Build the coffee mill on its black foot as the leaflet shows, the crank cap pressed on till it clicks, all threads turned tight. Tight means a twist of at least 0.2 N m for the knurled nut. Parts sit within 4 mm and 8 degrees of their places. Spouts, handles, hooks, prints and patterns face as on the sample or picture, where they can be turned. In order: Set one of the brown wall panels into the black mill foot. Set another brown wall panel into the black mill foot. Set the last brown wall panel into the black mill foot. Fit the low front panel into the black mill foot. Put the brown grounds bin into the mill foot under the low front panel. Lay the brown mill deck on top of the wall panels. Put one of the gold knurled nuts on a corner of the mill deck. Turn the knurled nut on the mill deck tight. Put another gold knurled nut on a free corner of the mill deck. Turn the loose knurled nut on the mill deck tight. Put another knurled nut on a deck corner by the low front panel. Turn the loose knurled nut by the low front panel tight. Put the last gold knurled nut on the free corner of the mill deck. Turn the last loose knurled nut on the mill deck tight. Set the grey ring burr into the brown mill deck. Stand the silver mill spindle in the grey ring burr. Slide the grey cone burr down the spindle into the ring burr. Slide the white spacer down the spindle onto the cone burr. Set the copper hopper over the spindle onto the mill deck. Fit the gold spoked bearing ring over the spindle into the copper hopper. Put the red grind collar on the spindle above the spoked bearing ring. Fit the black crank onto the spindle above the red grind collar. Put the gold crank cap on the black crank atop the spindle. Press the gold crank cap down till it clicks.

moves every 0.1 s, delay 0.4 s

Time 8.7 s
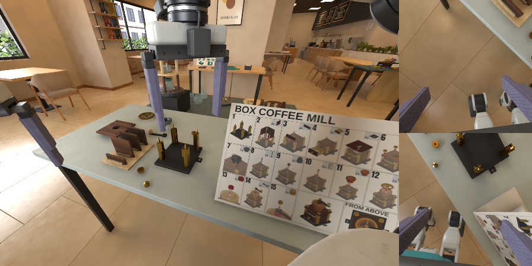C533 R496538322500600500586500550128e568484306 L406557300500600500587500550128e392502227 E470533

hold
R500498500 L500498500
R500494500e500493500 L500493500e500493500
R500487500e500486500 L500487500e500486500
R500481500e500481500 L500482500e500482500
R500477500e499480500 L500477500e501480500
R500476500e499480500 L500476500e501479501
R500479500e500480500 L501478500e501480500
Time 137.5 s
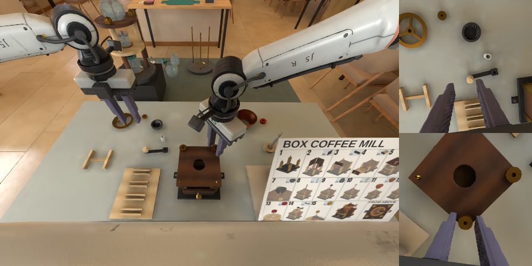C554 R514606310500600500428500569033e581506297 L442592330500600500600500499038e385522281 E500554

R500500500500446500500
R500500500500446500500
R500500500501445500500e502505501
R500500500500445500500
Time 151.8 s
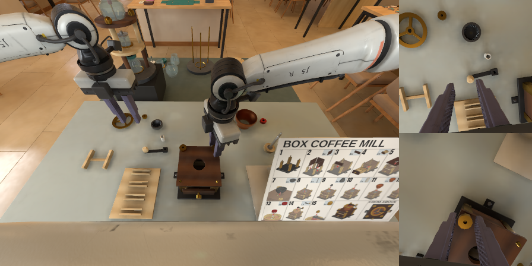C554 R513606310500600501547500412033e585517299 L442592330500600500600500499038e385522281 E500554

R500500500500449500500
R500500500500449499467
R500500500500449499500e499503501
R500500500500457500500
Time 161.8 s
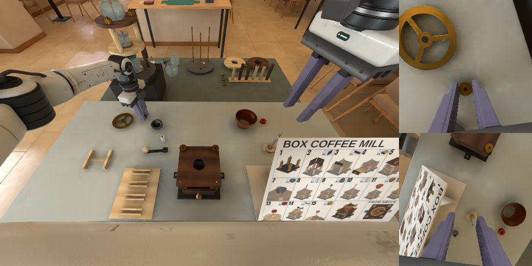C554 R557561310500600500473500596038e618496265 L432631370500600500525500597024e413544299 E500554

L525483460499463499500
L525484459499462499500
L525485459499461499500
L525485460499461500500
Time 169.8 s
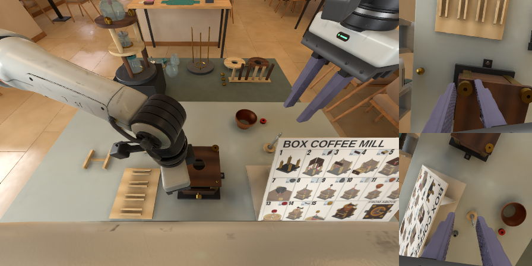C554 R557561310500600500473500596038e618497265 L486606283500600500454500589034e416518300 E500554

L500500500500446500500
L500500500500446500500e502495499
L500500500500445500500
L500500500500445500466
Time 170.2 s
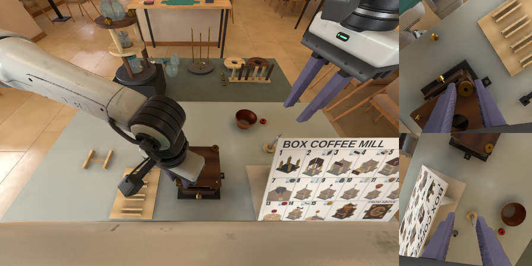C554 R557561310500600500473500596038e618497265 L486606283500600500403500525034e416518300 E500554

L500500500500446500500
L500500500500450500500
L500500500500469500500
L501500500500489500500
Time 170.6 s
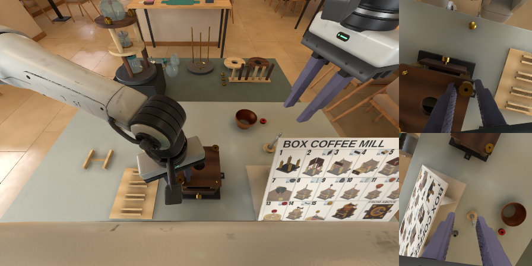C554 R557561310500600500473500596038e618497265 L486606283500600500417500445034e416516299 E500554

hold
hold
hold
hold
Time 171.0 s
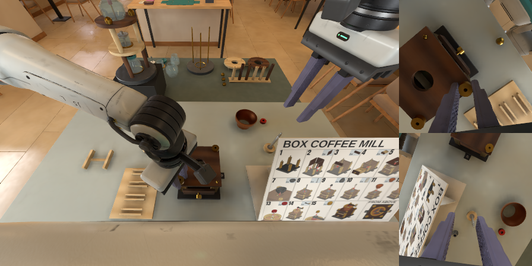C554 R557561310500600500473500596038e618497265 L486606283500600500452500412023e416516299 E500554

L500500500500524500500e499499500
L500500500500547500500
L500500500500554500500
L501500500500554500500e500500500
L501500500500554500500
L501500500500554500500
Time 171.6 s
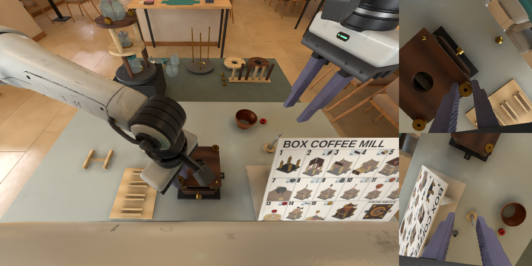C554 R557561310500600500473500596038e618497265 L486606283500600500432500427022e416516299 E500554

L501500500500555500500
L501500500500555500500e499502501
L501500500500554500500
L501500500500554500500
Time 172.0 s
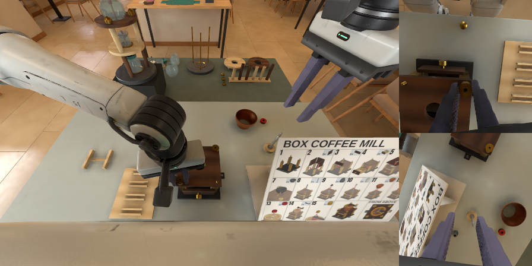C554 R557561310500600500473500596038e618496265 L486605283500600500400500501022e416517299 E500554

L501500500500554500500e500500500
L501500500500555500500
L501500500500555500500
L501500500500554500500
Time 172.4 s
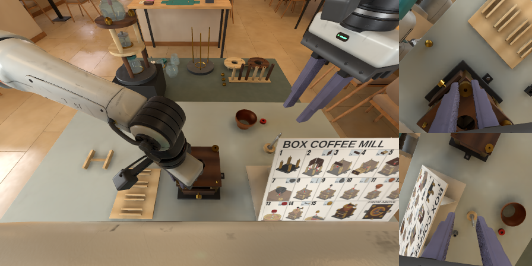C554 R557561310500600500473500596038e618497265 L486606283500600500434500575022e416519300 E500554

L501500500500554500500e501499500
L501500500500555500500
L501500500500555500500
L501500500500554500500
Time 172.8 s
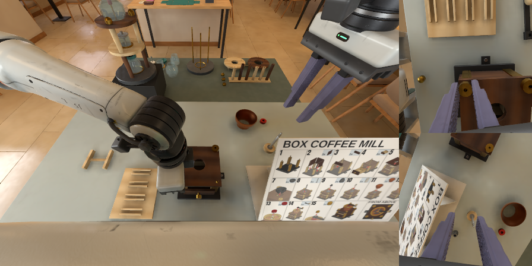C554 R557561310500600500473500596038e618497265 L486606283500600500511500599022e415519300 E500554

L501500500500554500500
L501500500500554500500e501499500
L501500500500554500500
L501500500500555500500
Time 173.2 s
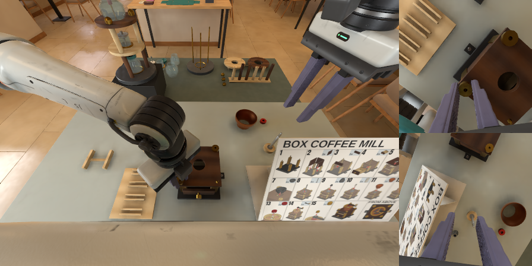C554 R557561310500600500473500596038e618497265 L486606283500600500581500558022e415520300 E500554

L501500500500555500500
L501500500500554500500e502498500
L500499500500554500500
L500499500500555500511
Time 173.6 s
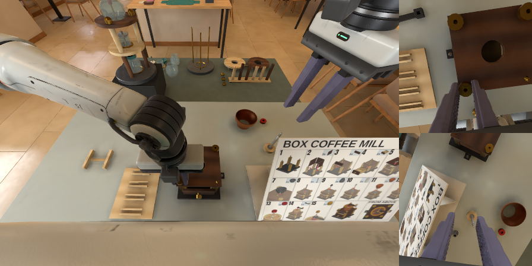C554 R557561310500600500473500596038e618497265 L486606283500600500598500479022e415520300 E500554

L500499500500555500500
L500499500500546500500
L500500500500508500500
L500501500500467500500e502497500
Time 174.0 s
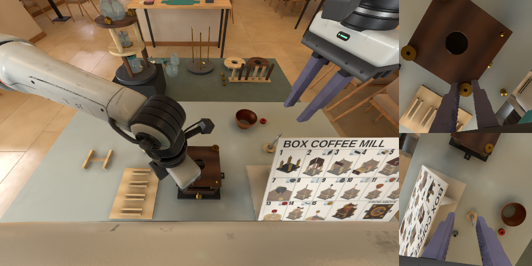C554 R557561310500600500473500596038e618496265 L486606283500600500550500413022e415520300 E500554

L500501500500449500500
L500500500500446500500
L500500500500445500500
L500500500500445500500e500498500
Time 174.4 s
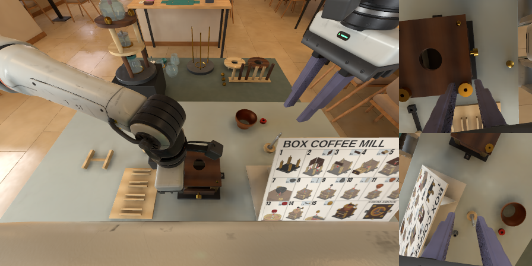C554 R557561310500600500473500596038e618496265 L486606283500600500517500401033e415521300 E500554

L500500500500446500500
L500500500500446500500
L500500500500445500500e502496499
L500500500500445500500
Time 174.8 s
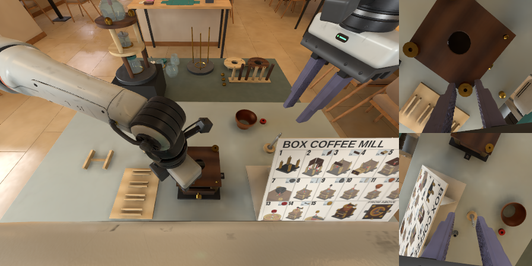C554 R557562310500600500473500596038e618497265 L486606283500600500585500447033e415521300 E500554

L500500500500446500500
L500500500500446500500
L500500500500446500500
L500500499500446499500e499497499
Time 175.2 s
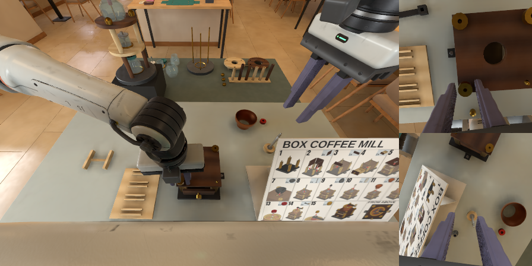C554 R557561310500600500473500596038e618497265 L486606283500600500596500527033e416519300 E500554

L500500499500446499500
L500500500500445500500
L500500500500445500500
L500500500500446500500e501497500
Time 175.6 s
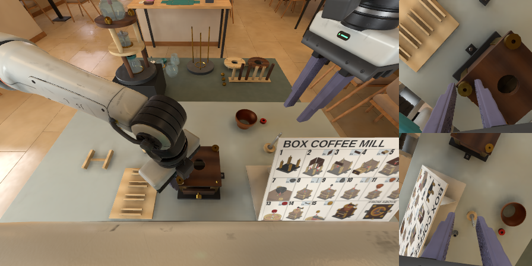C554 R557561310500600500473500596038e618496265 L486606283500600500545500589033e415519300 E500554

L500500500500446500500
L500500500500446500500
L500500500500446500500e500499500
L500500501500445500500
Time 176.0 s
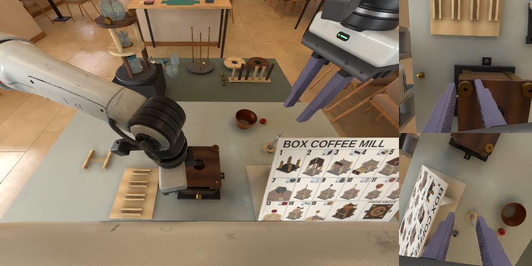C554 R557561310500600500473500596038e618496265 L486606283500600500463500593033e415519300 E500554

L500500500500445500500e502495499
L500500500500446500500
L500500500500446500500
L500500500500446500467
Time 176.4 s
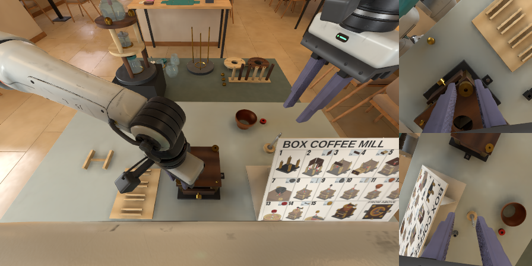C554 R557561310500600500473500596038e618497265 L486606283500600500406500535033e416519300 E500554

L500500500500446500500
L500500500500449500500
L500500500500469500500e501497500
L501500500500490500500
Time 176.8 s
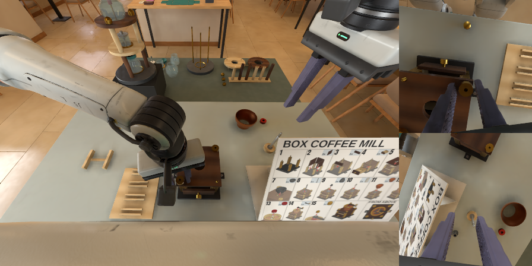C554 R557561310500600500473500596038e618496265 L486606283500600500411500454033e416517299 E500554

hold
L501500500500500500500
hold
hold
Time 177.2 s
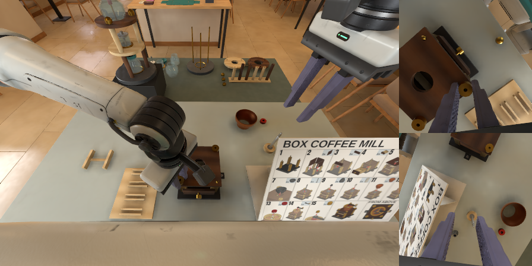C554 R557561310500600500473500596038e618497265 L486606283500600500452500412022e416517299 E500554

L501500500500523500500
L501500500500547500500
L501500500500555500500
L501500500500555500500e500500500
L501500500500555500500
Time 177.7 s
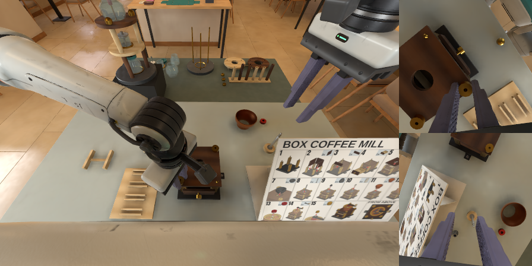C554 R557561310500600500473500596038e618497265 L486606283500600500448500415022e416517300 E500554

L501500500500555500500
L501500500500555500500
L501500500500556500500e500500500
L501500500500556500500
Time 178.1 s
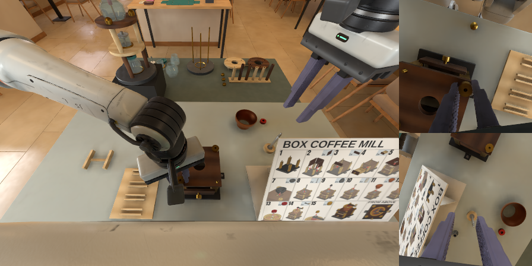C554 R557561310500600500473500596038e618497265 L486606283500600500402500479022e416518300 E500554

L501500500500555500500
L501500500500555500500
L501500500500555500500e501499500
L501500500500555500500
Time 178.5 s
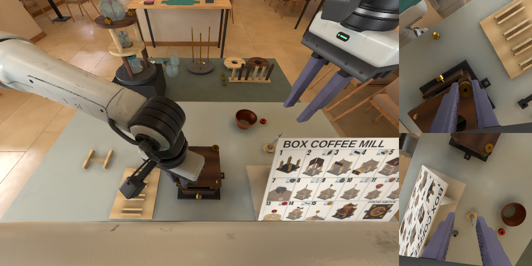C554 R557561310500600500473500596038e618497265 L486606283500600500419500559022e416518300 E500554

L501500500500556500500
L501500500500556500500
L501500500500555500500e501501501
L501500500500555500500
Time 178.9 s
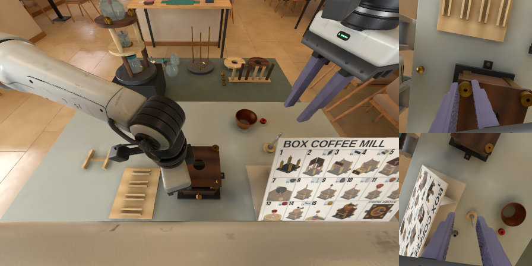C554 R557561310500600500473500596038e618496265 L486606283500600500489500599022e415519300 E500554

L501499500500555500500
L501499500500554500500
L501499500500554500500e500500500
L501499500500555500500
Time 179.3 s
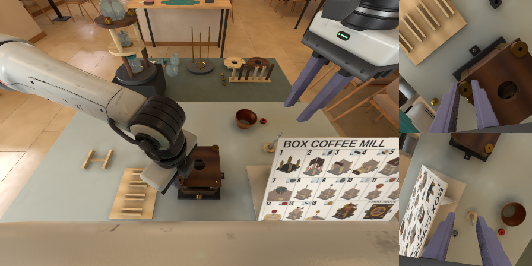C554 R557561310500600500473500596038e618497265 L486607283500600500567500574022e415520300 E500554

L501499500500555500500
L501499500500555500500e501499500
L501499500500554500500
L501499500500554500500
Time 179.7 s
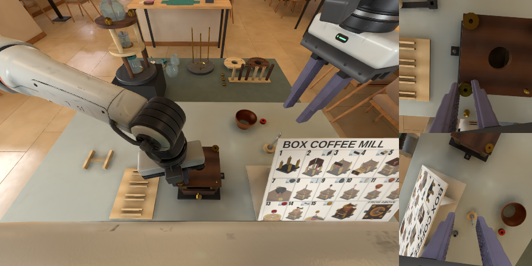C554 R557561310500600500473500596038e618497265 L486606283500600500600500500022e415521300 E500554

L501499500500555500511
L501499500500555500500e501498500
L501499500500547500500
L500500500500508500500
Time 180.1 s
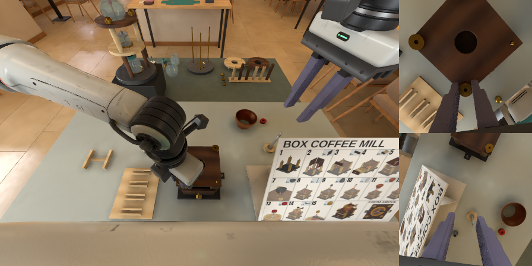C554 R557561310500600500473500596038e618496265 L486606283500600500567500426022e415521300 E500554

L499501500500466500500
L500501500500448500500
L500500500500446500500e501497500
L500500500500446500500
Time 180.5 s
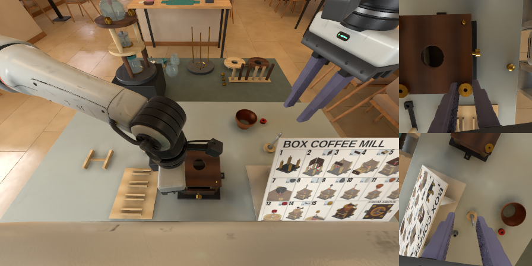C554 R557561310500600500473500596038e618497265 L486606283500600500503500400033e415521300 E500554

L500500500500446500500
L500500500500446500500
L500500500500445500500e499497500
L500500500500445500500
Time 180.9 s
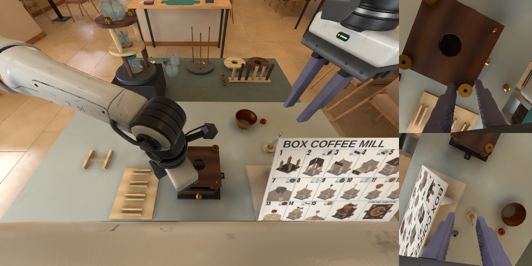C554 R557561310500600500473500596038e618497265 L486606283500600500571500430033e415521300 E500554

L500500500500446500500
L500500500500446500500e499499500
L500500500500446500500
L500500500500446500500
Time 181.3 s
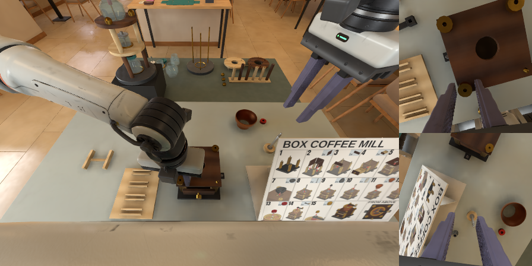C554 R557561310500600500473500596038e618497265 L486606283500600500600500507033e416520300 E500554

L500500500500445499500e498498499
L500500500500445499500
L500500500500446500500
L500500500500446500500e500498500
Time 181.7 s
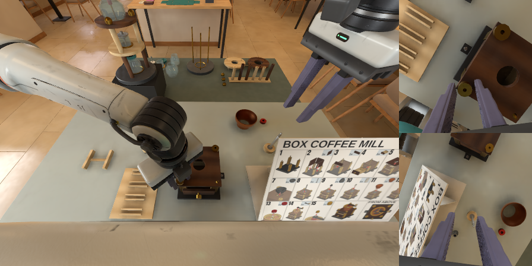C554 R557561310500600500473500596038e618497265 L486606283500600500562500578033e416520300 E500554

L500500500500446500500
L500500499500446500500
L500500500500446500500e500498500
L500500500500445500500
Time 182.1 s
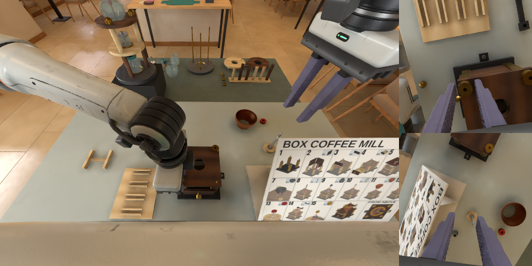C554 R557561310500600500473500596038e618497265 L486606283500600500484500599033e415520300 E500554

L500500500500445500500
L500500500500446500500e502496499
L500500500500446500500
L500499500500446500500
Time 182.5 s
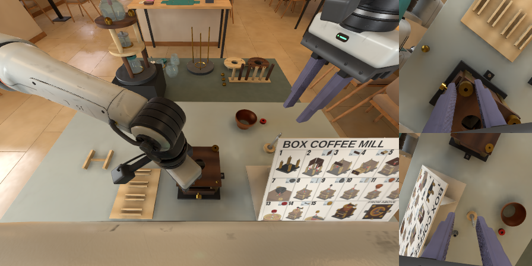C554 R557561310500600500473500596038e618497265 L486607283500600500416500554033e415519300 E500554

L500500500500446500467
L500500500500445500500
L500500500500449500500e502496500
L500500500500469500500
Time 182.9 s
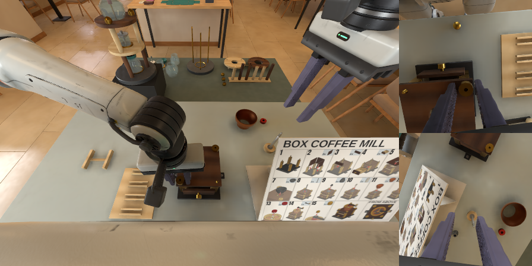C554 R557561310500600500473500596038e618496265 L486606283500600500404500474033e416518300 E500554

L500500501500490500500
hold
hold
L500500500500500500500
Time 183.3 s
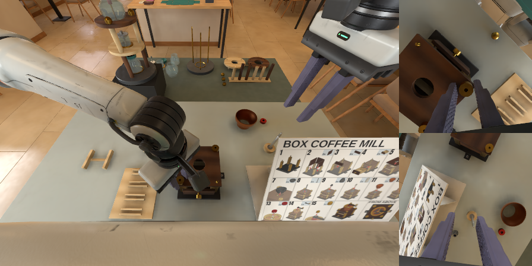C554 R557561310500600500473500596038e618497265 L486606283500600500449500414023e416517300 E500554

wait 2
L500500500500523500500
L500500500500546500500
L500500501500554500500
L500500501500555500500
L500500501500554500500e500500500
